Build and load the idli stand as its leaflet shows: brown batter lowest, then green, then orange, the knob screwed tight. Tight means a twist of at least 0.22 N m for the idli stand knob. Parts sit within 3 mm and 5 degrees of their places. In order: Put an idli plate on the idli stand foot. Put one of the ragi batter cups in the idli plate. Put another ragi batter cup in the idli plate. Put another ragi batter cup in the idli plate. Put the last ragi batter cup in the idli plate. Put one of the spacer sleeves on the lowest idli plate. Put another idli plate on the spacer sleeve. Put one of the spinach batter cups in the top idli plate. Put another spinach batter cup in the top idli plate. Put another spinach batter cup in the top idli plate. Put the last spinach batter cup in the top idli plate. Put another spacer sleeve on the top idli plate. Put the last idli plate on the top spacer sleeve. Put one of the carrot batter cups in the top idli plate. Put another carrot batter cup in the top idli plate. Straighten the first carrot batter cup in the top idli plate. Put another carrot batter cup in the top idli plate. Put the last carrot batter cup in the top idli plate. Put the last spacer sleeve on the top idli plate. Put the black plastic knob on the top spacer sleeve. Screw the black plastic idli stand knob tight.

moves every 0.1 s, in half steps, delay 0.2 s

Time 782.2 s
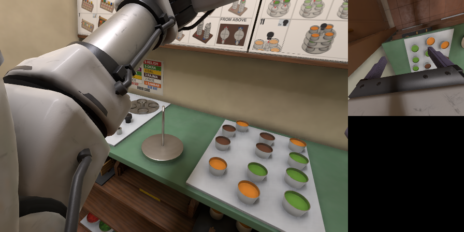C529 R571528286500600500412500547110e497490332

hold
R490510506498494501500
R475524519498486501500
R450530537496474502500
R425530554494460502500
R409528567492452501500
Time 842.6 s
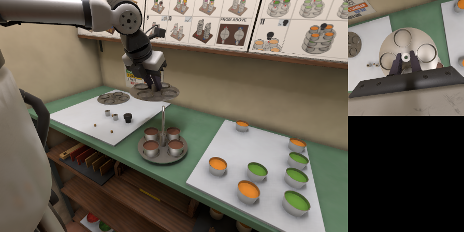C529 R487545379525585547588500452022e399498301

R529510432497520499500
R518518460497512499500
R508514482
R501506493
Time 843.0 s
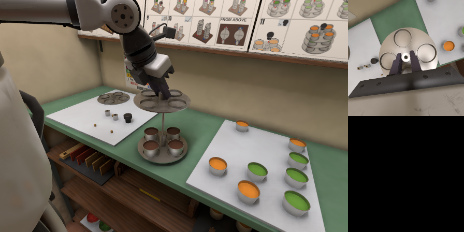C529 R494545361533585541578500438022e396499295

hold
hold
hold
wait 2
R500502500
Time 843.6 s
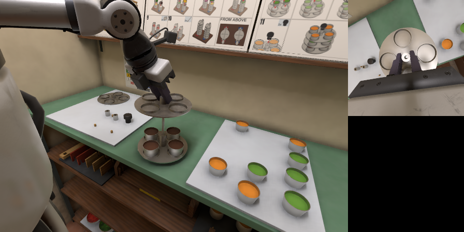C529 R495547360534585541577500437022e395500295

R501506502
R501508502
R501508502
R500508500
R500508500
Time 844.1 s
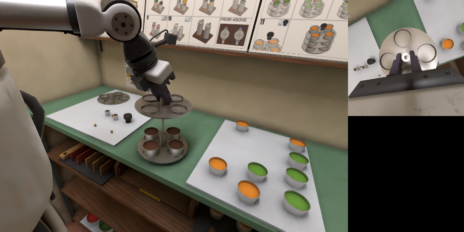C529 R495548360534585541577500437022e395501296

R500508500
hold
hold
R500502500
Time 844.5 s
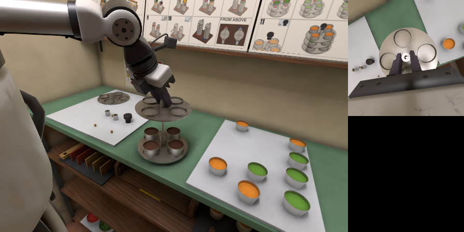C529 R495550360534585541577500437022e395502296

R500520500
R500540500
R500552500
R502558499
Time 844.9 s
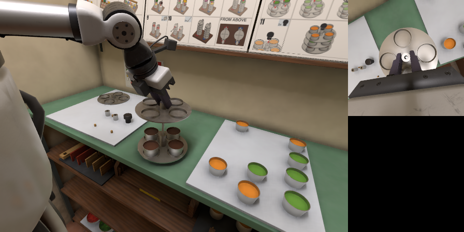C529 R495552360534585541577500437022e395502296

R500558500
R500558500
R500550500
R500540500
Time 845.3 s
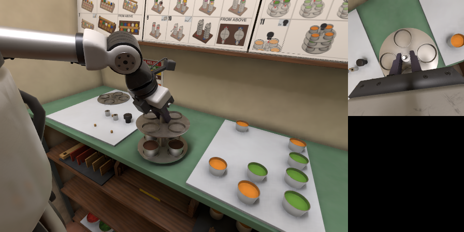C529 R495566360534585541577500437022e394509298

R500526500
R500514500
hold
R500502500500500500500
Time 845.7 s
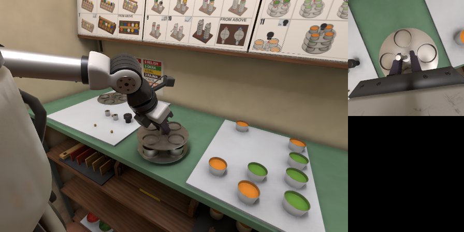C529 R495574360533585541577500437022e394512299

hold
hold
R500500500
hold
hold
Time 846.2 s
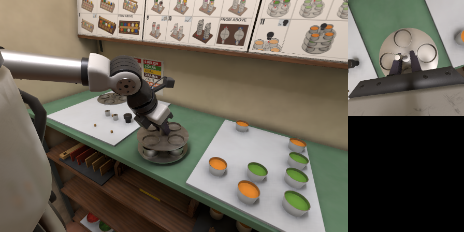C529 R495574360534585541577500437022e394512299

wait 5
R500500500500500500510
R500500500500500500509
hold
hold
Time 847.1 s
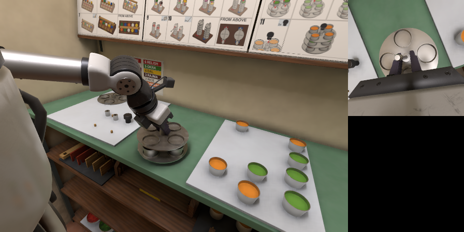C529 R495574360534585541577500437022e394512299

hold
hold
R490480487
R481462473500502500500
R486462460500506500500
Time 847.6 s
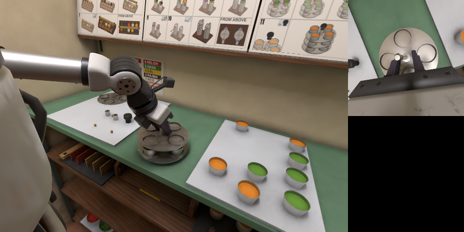C529 R495574360534585541577500437031e393511298

R505472453500512500500
R539482452500524500500
R572492453500534500500
R601500457500538500500
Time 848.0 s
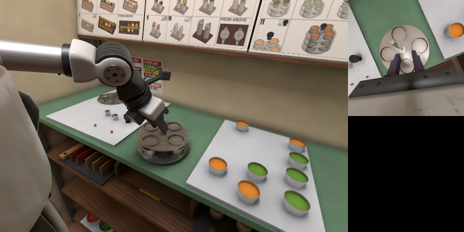C529 R494566351536585539573500432031e391508292

R620502460500540500536
R625504462500540500500
R624504465500538500500
R625504466499536498500
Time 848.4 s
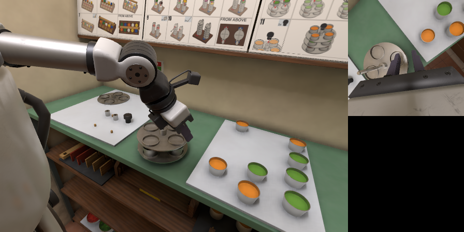C529 R517566342546585527550500413031e404508313

R625506468499536498500
R625508468500536500500
R625508468500536500500
R623510469499534498500
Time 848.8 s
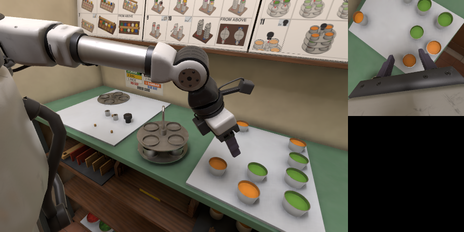C529 R541567336551585515527500404067e422509328

R620512471499534498500
R612514472500532500500
R599518477500528500500
R567524485501518497500
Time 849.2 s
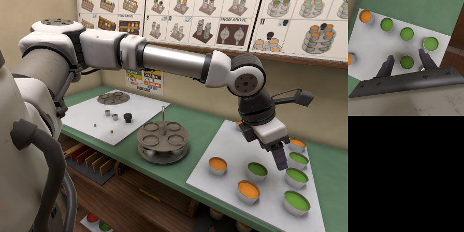C529 R569569329553585500501500400067e449512341

R536526494501510497500
R513516499
hold
R500500500500500500500
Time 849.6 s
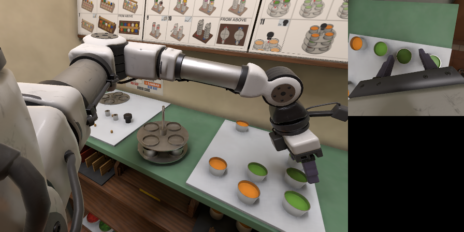C529 R584574325552585492486500401067e465517345

hold
hold
hold
R502510510
R505522517
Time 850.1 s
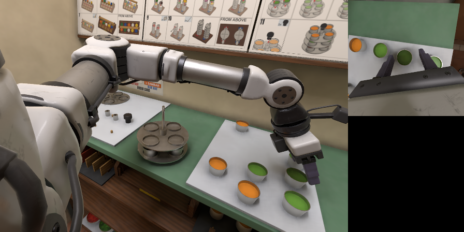C529 R585575325552585492485500401067e466518345

R503534512
R502538504
R500528500
R500514500
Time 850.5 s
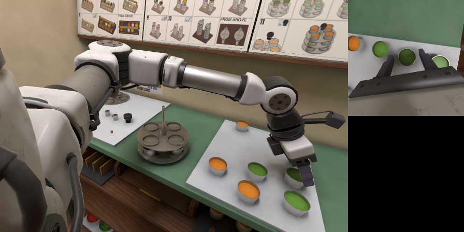C529 R585581327552585492485500401067e466522345

hold
hold
R500500500500500500474
hold
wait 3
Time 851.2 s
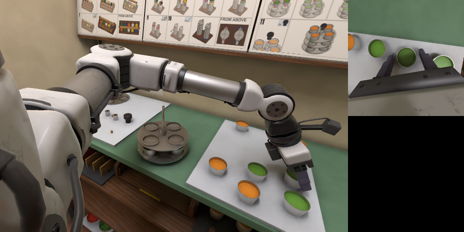C529 R585583327552585492485500401067e466522345

hold
hold
hold
R496478502
R488458507500502500500
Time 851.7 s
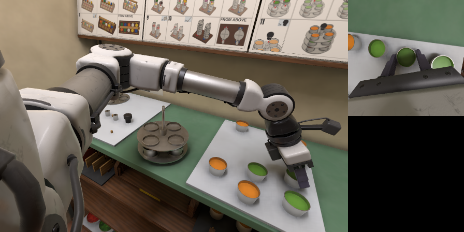C529 R585583327552585492485500401051e466522345

R463452520500508500500
R436456533500514500500
R413460546500516500500
R401464553500520500500
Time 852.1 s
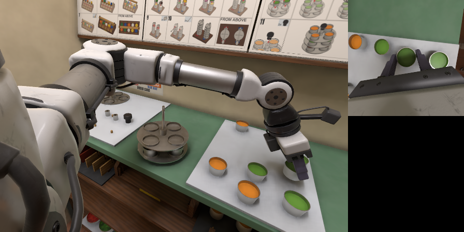C529 R580575330552585490481500402051e457520344

R395466556500522500500
R393468556500522500500
R392472557498522501500
R390474558499522503500
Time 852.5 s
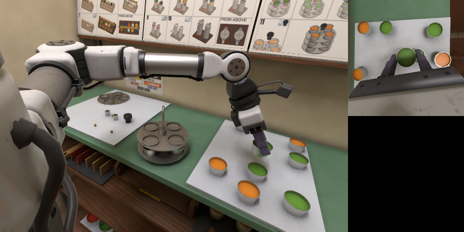C529 R561568340551585484469501405051e442522340

R390478558501522502500
R390480558500522500500
R388488559500522500500
R390494558501522502500
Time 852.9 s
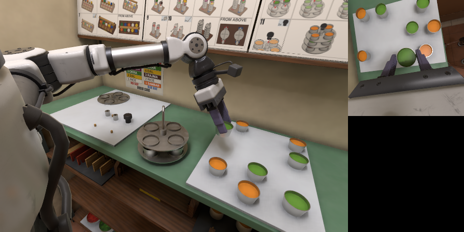C529 R534561354547585475452500412051e424526332

R396506553499520503500
R407518547499518503500
R433528532500512500500
R464530517500508500500
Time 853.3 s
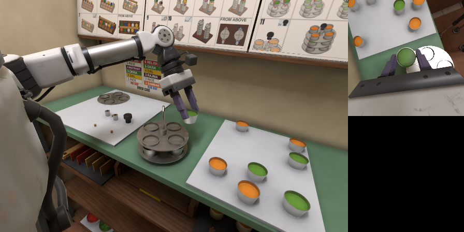C529 R511561366542585468439500421051e417529328

R485520506
R496508502
hold
hold
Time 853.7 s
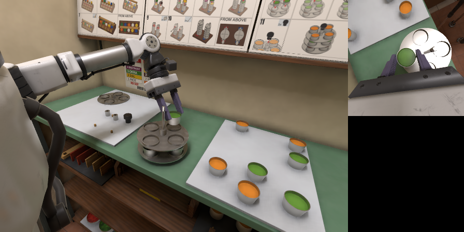C529 R503566369541585465435500424051e416532327

hold
R502516499
R501530497
R501526497
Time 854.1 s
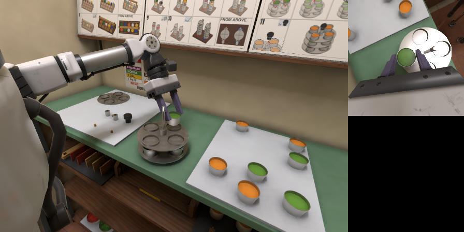C529 R503566369541585466435500424051e416532327

R500512500
hold
R500502500
hold
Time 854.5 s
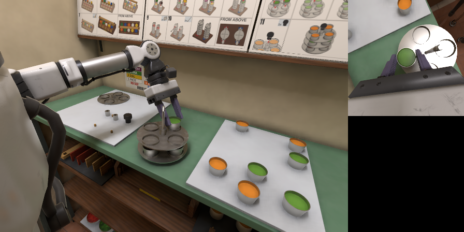C529 R503570368541585465435500424051e416534327

hold
R500502500500500500510
R500502500500500500507
hold
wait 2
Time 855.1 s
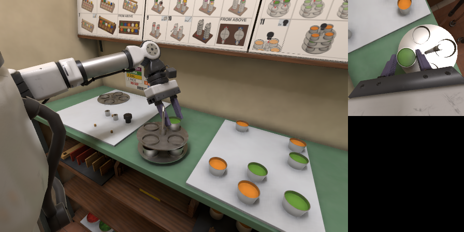C529 R503570368541585465435500424056e416534327

hold
hold
hold
R502480499
R506462500
